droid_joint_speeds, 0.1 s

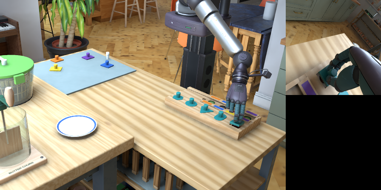R joints -44 83 40 52 -102 41 88, 477 618 69, 9 7 -99, 87 48 11, 9, tips 15 33 124, 24 57 125, 7 57 125, -10 43 56, -22 42 51. Torso joints 846. Base. Camera 1577 1158 751, -64 -62 -46, -71 70 4

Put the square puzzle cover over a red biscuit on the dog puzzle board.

[-0.01, 0.00, -0.05, 0.03, -0.07, -0.03, 0.10, 1.00, 0.000, 0.000, 0.000, 0.000, 0.000, 0.000, 0.000, 0.000, 0.000, 0.000, 0.000, 0.000, 0.000, 0.000, 0.000, 0.000, 0.000, 0.000, 0.00]
